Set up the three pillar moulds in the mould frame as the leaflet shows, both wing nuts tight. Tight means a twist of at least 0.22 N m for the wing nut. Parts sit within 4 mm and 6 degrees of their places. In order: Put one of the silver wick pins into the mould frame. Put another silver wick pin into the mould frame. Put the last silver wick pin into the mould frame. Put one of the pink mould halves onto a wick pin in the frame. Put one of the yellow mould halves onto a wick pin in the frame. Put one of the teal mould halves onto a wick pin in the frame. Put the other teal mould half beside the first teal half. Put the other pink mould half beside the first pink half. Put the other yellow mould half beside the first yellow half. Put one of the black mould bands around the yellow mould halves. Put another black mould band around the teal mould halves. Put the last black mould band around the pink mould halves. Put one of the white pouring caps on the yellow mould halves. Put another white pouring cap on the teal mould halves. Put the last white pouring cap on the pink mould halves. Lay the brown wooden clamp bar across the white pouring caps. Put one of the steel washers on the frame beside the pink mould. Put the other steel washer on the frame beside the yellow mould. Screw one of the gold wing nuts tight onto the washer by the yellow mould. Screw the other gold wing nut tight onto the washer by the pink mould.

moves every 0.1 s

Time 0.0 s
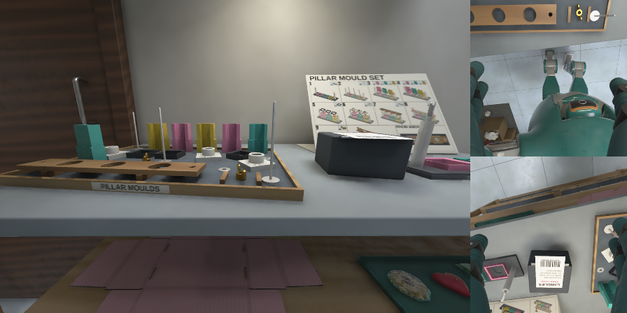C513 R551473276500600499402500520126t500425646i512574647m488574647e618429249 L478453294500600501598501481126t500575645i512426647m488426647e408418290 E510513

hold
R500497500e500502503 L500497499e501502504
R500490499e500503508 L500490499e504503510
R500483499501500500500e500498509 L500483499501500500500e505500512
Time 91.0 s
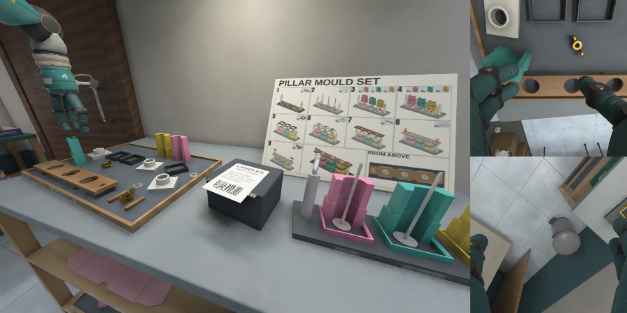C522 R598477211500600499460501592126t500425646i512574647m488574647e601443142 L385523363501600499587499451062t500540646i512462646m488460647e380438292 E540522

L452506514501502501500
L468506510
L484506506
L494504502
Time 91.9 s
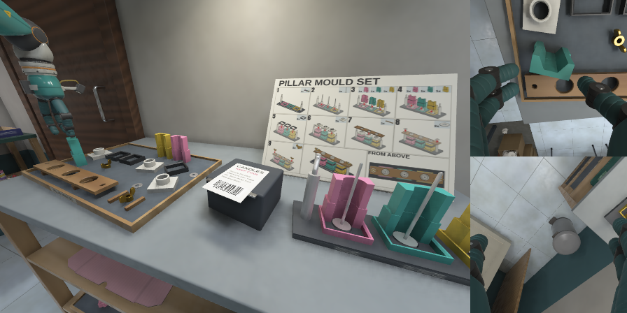C522 R598477211500600499460501592126t500425646i512574647m488574647e601443142 L373526367500600500587500450062t500540646i512462646m488460647e381442297 E540522

L502514499
L501517500
L501515500
L501509500
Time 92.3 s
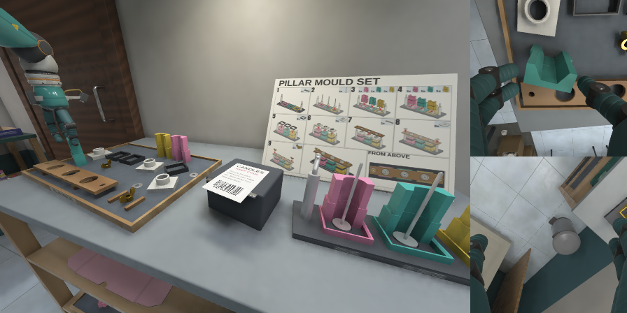C522 R598477211500600499460501592126t500425646i512574647m488574647e601443142 L374533367500600500587500450062t500540646i512462646m488460647e382444299 E540522

hold
hold
L499500500t500496500i500504501m500504500
L499501500t500488500i500512501m500512500
L499501500i500512500m500512499
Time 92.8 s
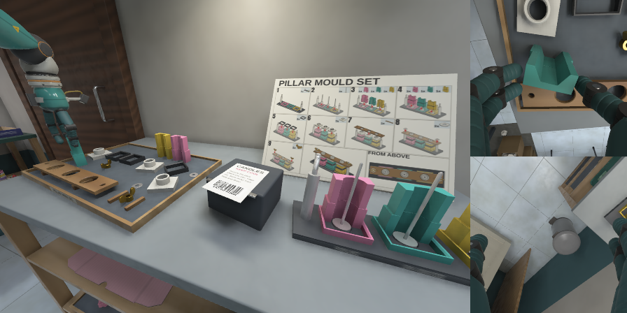C522 R598477211500600499460501592126t500425646i512574647m488574647e601443142 L374533367500600500587500450049t500533646i512468647m488466647e382444299 E540522

Lt500498499i500501499m500502499
Lt500496499i500503499m500502499
Lt500491497i500507498m500504499
Lt500487497i500511498m500509498
L500498500
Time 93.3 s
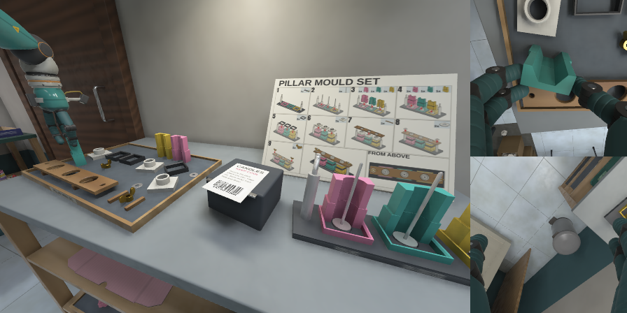C522 R598477211500600499460501592126t500425646i512574647m488574647e601443142 L374533367500600500587500450042t500530645i512468647m488473646e382444299 E540522

L501490499t500488497i500514497m500507499
L504480498i500515497
L513470492t500488497i500516497m500503500e493489484
L524464485500498500500m500502500e491485476
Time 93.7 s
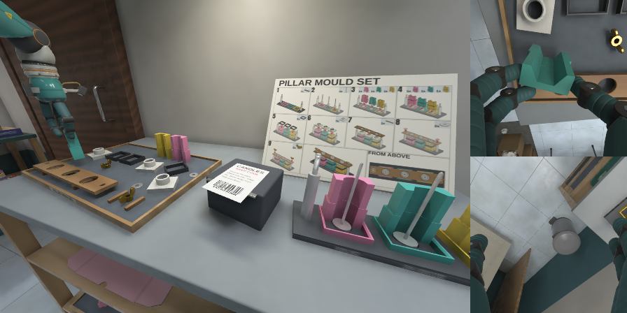C522 R598477211500600499460501592126t500425646i512574647m488574647e601443142 L376525365500600500587500450038t500528645i512467647m488480645e381441295 E540522

L537468476500497500500
L548475470499497500500
L553482467499497500500
L555489466500497499500
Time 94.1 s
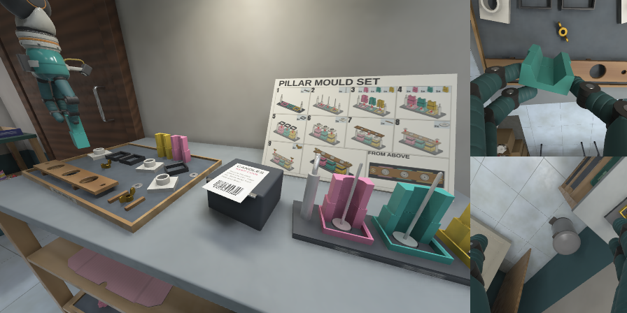C522 R598477211500600499460501592126t500425646i512574647m488574647e601443142 L395514352499600500589501454037t500528645i512467647m488481645e378433283 E540522

L556494465499497499500e499492486
L556497465499497499500e499496492
L556499465499497499500
L556499466499496499500
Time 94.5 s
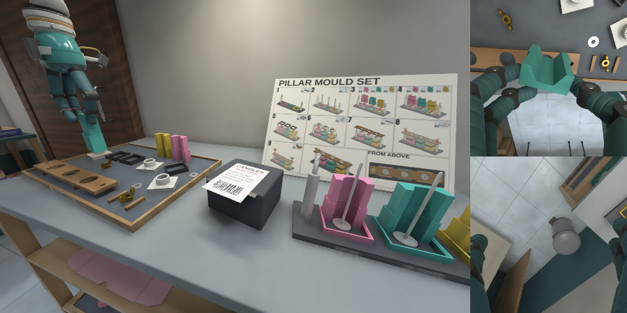C522 R598477211500600499460501592126t500425646i512574647m488574647e601443142 L419512336499600501591501458037t500528645i512467647m488481644e378430279 E540522

L558500466499496499500
L558500467499497499500
L559500469499497499500
L559501471499496499500
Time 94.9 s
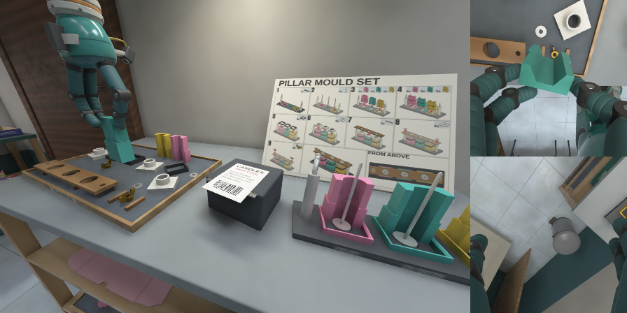C522 R598477211500600499460501592126t500425646i512574647m488574647e601443142 L444511321499600500593501462037t500528645i512467647m488481644e381432289 E540522

L560501472499496499500
L560500473499497499500
L560500475499497499500e547551565
L559500477499496499500e561545557
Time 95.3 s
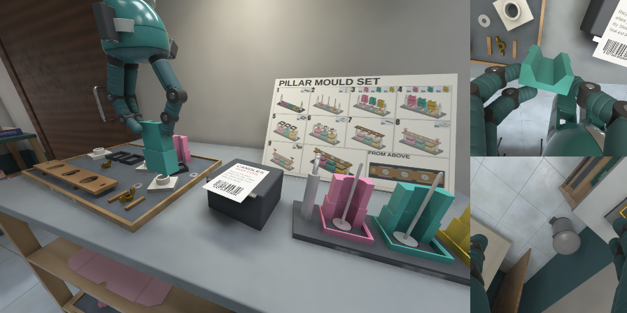C522 R598477211500600499460501592126t500425646i512574647m488574647e601443142 L470511309499600500594501467037t500528645i512467647m488481644e396451315 E540522

L561500478500496500500e573539549
L562500478500496500500e580531537
L563501479499497500500t500490498i500518496e581522524
L563500481499497499500
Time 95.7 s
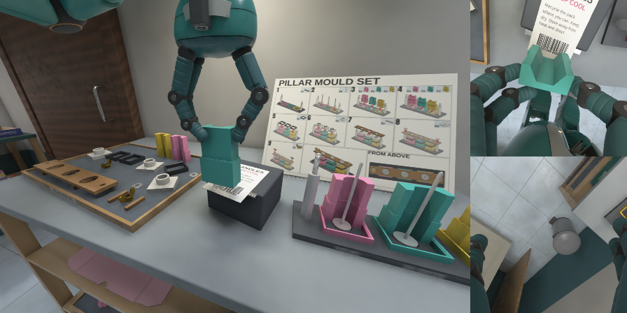C522 R598477211500600499460501592126t500425646i512574647m488574647e601443142 L497511300499600500596501472037t500528645i512467647m488481644e431465331 E540522

L563500482500497499500
L564501483500497500500
L564502484500497499500
L563504486500497499500
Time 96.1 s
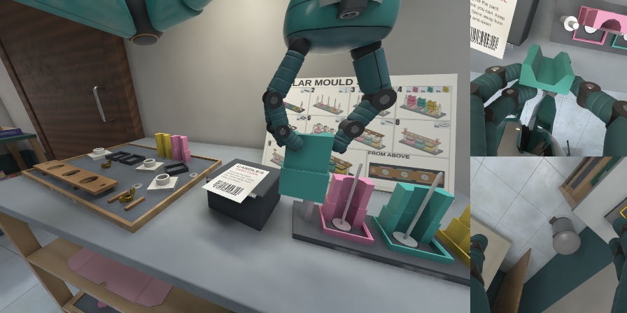C522 R598477211500600499460501592126t500425646i512574647m488574647e601443142 L525512292499600500597501477037t500528645i512468647m488481644e463469329 E540522

L563506487500497499500
L563509488500497499500
L559516490500497499500
L552522493500497499500
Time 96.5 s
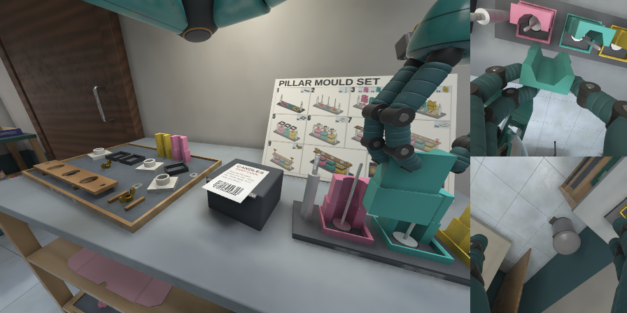C522 R598477211500600499460501592126t500425646i512574647m488574647e601443142 L552516286498600499598501482037t500528645i512468647m488481644e487470319 E540522

L535525498
L518524503
L506516504
hold
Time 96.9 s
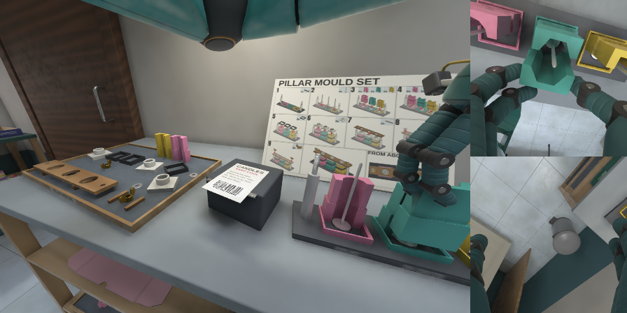C522 R598477211500600499460501592126t500425646i512574647m488574647e601443142 L563526286499600499599501483037t500528645i512468647m488481644e494474313 E540522

L500500500501500499500
L500500500
hold
L502502503500499500500
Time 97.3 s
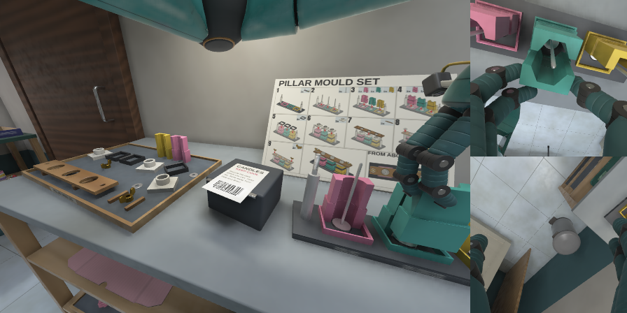C522 R598477211500600499460501592126t500425646i512574647m488574647e601443142 L563526286500600500599500483037t500528645i512468647m488481644e494474313 E540522

L503504504501499501500
L503505504501499502500
L503504503501499502500
L502504502
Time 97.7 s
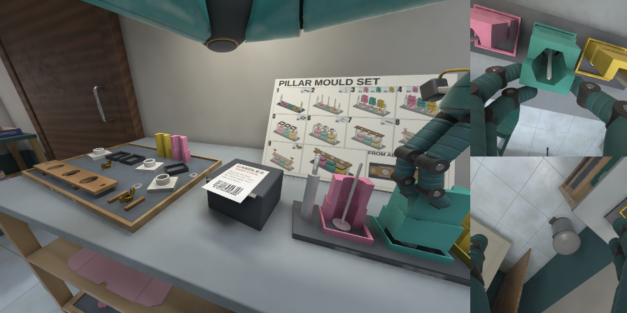C522 R598477211500600499460501592126t500425646i512574647m488574647e601443142 L564528287497600501599503485037t500528645i512468647m488481644e495475312 E540522

L500504501
L500504500
L500504499
L499504498
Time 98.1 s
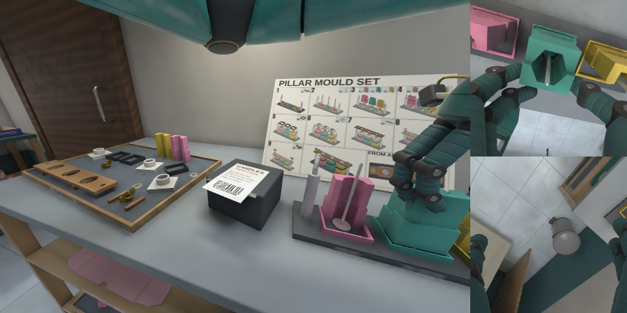C522 R598477211500600499460501592126t500425646i512574647m488574647e601443142 L564530288497600502599503485037t500528645i512468647m488481644e495476312 E540522

L499503497
L499503498
L500503499
L500503500
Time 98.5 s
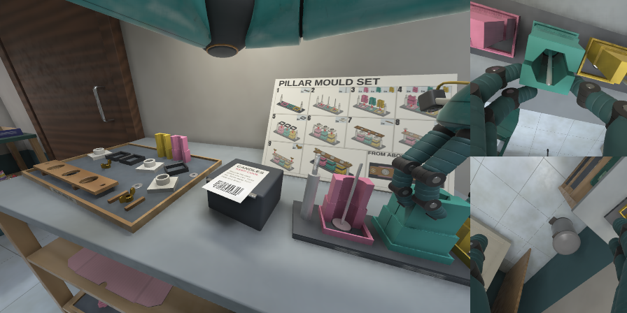C522 R598477211500600499460501592126t500425646i512574647m488574647e601443142 L564531287497600502599503485037t500528645i512468647m488481644e495477312 E540522

L500503501
hold
L501500502
hold
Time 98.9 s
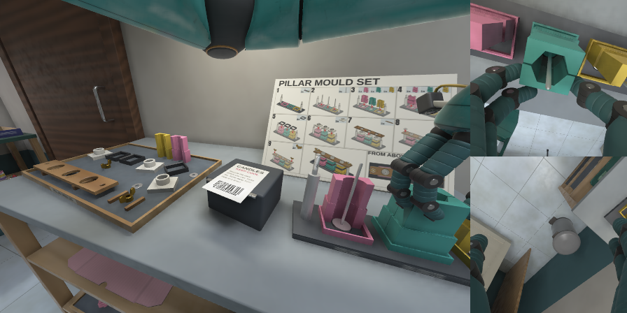C522 R598477211500600499460501592126t500425646i512574647m488574647e601443142 L564532287497600502599503485037t500528645i512468647m488481644e495477312 E540522

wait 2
Lt500494499i500510498
Lt500499500i500501500
Lt500501500i500499500m500499500
Lt500503500i500497500m500497500
Lt500504500i500497500m500495500
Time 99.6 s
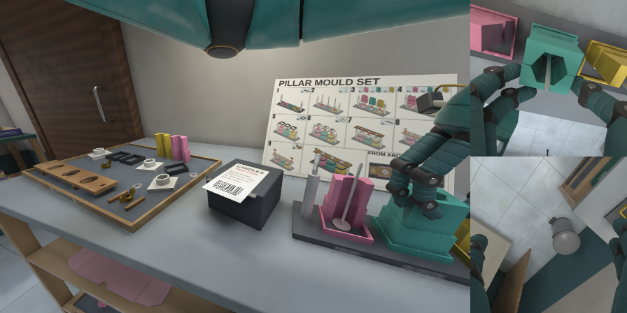C522 R598477211500600499460501592126t500425646i512574647m488574647e601443142 L564532287497600502599503485042t500531646i512465647m488479645e495477312 E540522

Lt500507500i500494500m500488501
L500499500t500508500i500494500m500486502
L500496500i500497500m500487502
L500486500i500501500
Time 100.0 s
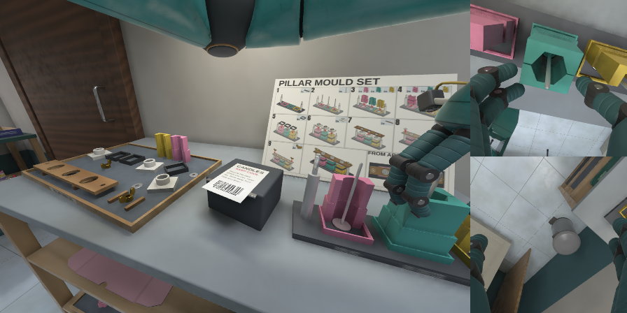C522 R598477211500600499460501592126t500425646i512574647m488574647e601443142 L564530287497600502599503485059t500538646i512460647m488465646e495477312 E540522

L500476500
L499467500m500498500
L497463502500498500500
L489468509500491500500
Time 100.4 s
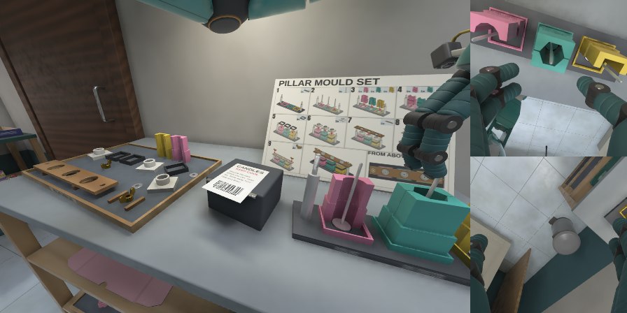C522 R598477211500600499460501592126t500425646i512574647m488574647e601443142 L563516288498600502599502488060t500539646i512462647m488463647e495469312 E540522

L479478517499483501500m500499500e480483515
L467488527498473501500e466485523
L458495534498466502500e456493527
L453502538498463503500e452500525
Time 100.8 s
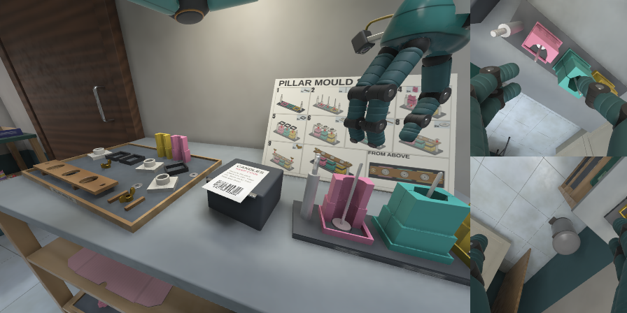C522 R598477211500600499460501592126t500425646i512574647m488574647e601443142 L548511301496600498595504531060t500539646i512462647m488462647e482463322 E540522

L453505538498462503500
L453505537498461503500
L453508537498461504500
L453507538498462505500
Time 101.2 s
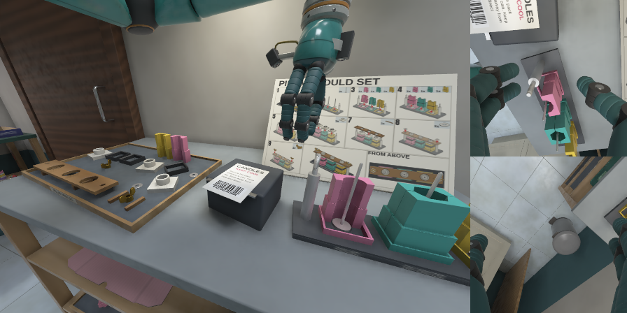C522 R598477211500600499460501592126t500425646i512574647m488574647e601443142 L527514318495600492561509579060t500539646i512462647m488462647e459465330 E540522

L453506538499462505500
L453506537499462506500
L453507537499463506500
L453507538500463506500
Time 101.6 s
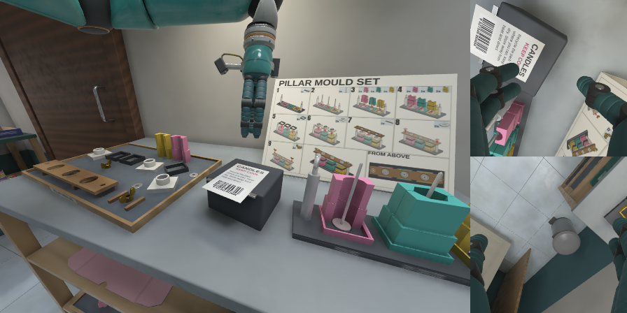C522 R598477211500600499460501592126t500425646i512574647m488574647e601443142 L506517334493599487507513599060t500539646i512462647m488462647e439464332 E540522

L453507538500462507500
L453507538500462508500
L453507538500463508500
L453506537500463508500
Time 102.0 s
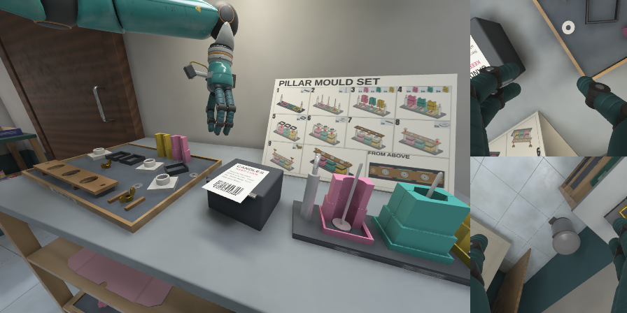C522 R598477211500600499460501592126t500425646i512574647m488574647e601443142 L486520351491598482450511586060t500539646i512462647m488462647e425463330 E540522

L453506537501463509500
L453507538501463510500
L454507537501464509500
L459507532501469508500
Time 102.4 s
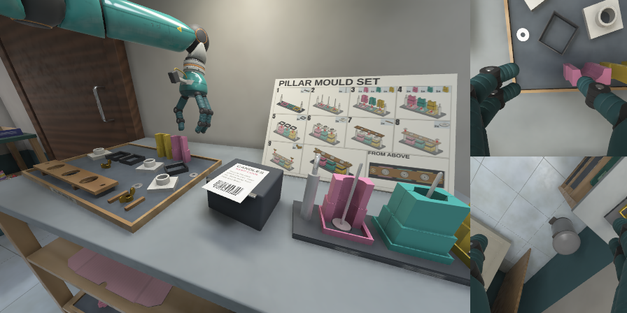C522 R598477211500600499460501592126t500425646i512574647m488574647e601443142 L465523368489597477411501546060t500539646i512462647m488462647e419463328 E540522

L467507525501475507500
L480508516501484505500
L491509507501493503500
L498506502
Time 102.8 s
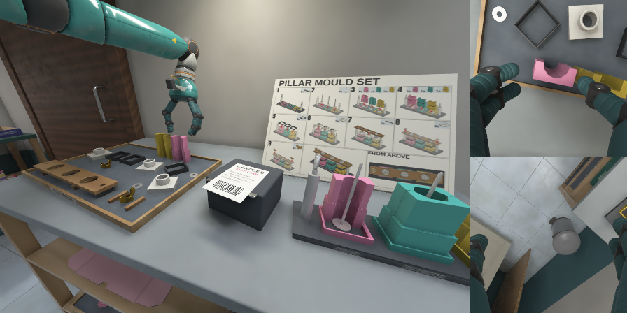C522 R598477211500600499460501592126t500425646i512574647m488574647e601443142 L458526374488596475404495527060t500539646i512462647m488462647e419465329 E540522

hold
hold
L500499500500500500500
hold
L498503501t500497500i500502499m500502500
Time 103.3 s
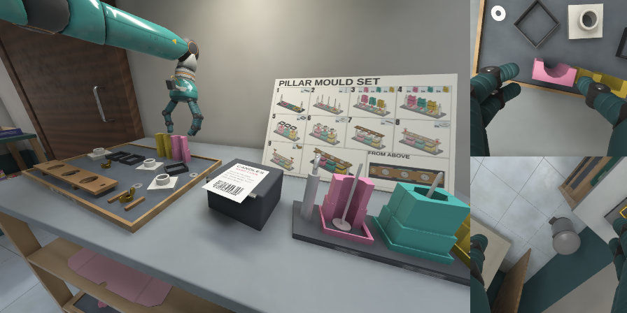C522 R598477211500600499460501592126t500425646i512574647m488574647e601443142 L458526374488596476404495527060t500539646i512462647m488462647e420465329 E540522

L495510502500499500500t500494499i500505499m500505499
L495514502499498501500t500497500i500502500m500502500
L497514501t500501500m500499500
L499510500500500500500i500499500m500498500
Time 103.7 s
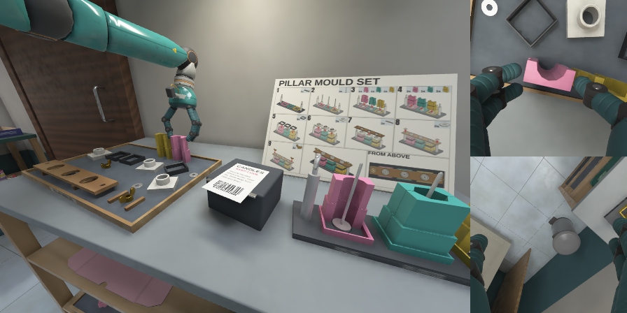C522 R598477211500600499460501592126t500425646i512574647m488574647e601443142 L456532375488596474403494525055t500536645i512464647m488464646e420467329 E540522

L500505499i500499500m500499500
hold
L500500500
hold
Lt500492500i500509500m500508500
L501501501t500498500i500502500m500501500
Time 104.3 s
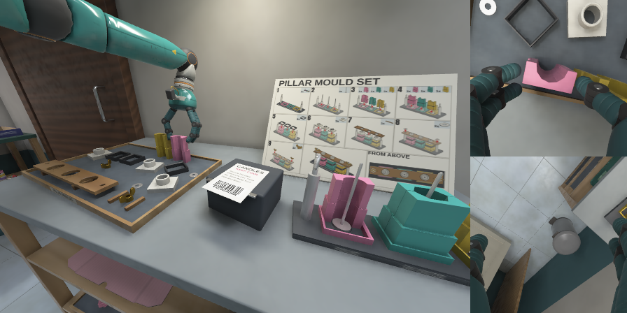C522 R598477211500600499460501592126t500425646i512574647m488574647e601443142 L456532374488596475403495525055t500536645i512465647m488465646e420468329 E540522

Lt500493499i500505499m500505500
Lt500489497i500508498m500508498
Lt500485497i500511498m500511498
Lt500488497
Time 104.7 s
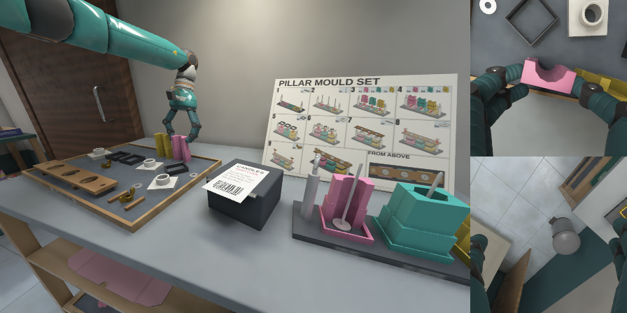C522 R598477211500600499460501592126t500425646i512574647m488574647e601443142 L456533375488596475403495525042t500529644i512468646m488473645e420468329 E540522

Lt500489498i500513498m500507500
Lt500489498i500515497m500504500
L501496499i500516497m500503500
L502489497501502499500t500489498i500517497m500503500e496490498
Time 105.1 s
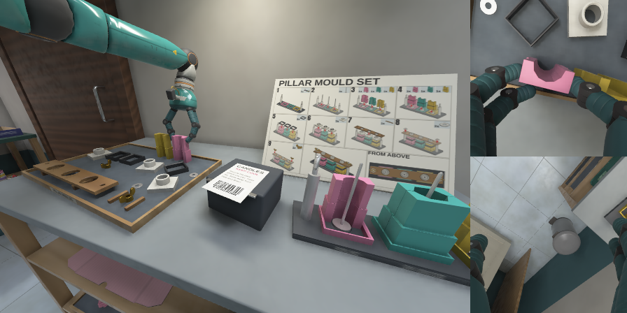C522 R598477211500600499460501592126t500425646i512574647m488574647e601443142 L456532374488596475403495525038t500528645i512467647m488479645e420468329 E540522

L506480488501509497500
L513475475501518494500
L520475463502527492500
L524476455502533491500
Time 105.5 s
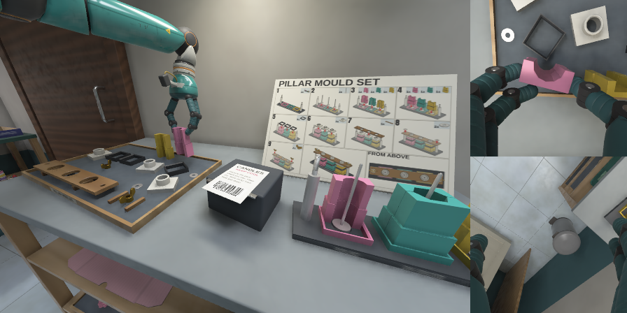C522 R598477211500600499460501592126t500425646i512574647m488574647e601443142 L462523364490598480413501549037t500528645i512467647m488482645e412461326 E540522

L526479451502536491500
L526482451502537491500
L527484452503538492500
L528484453503538493500
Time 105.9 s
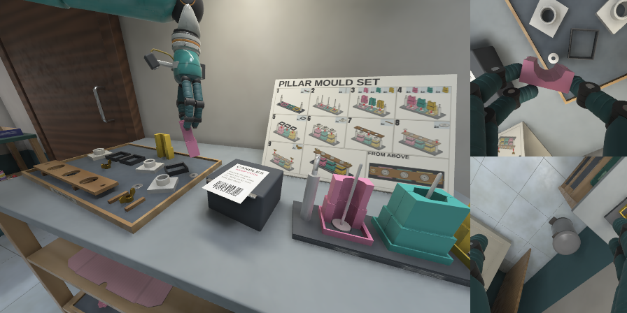C522 R598477211500600499460501592126t500425646i512574647m488574647e601443142 L473515343494599490453506588037t500528645i512467647m488482645e407456322 E540522

L531484454503537494500i500516497m500499500
L532485456504537495500t500490498
L534485458505538496500e523497510
L535485460505538497500
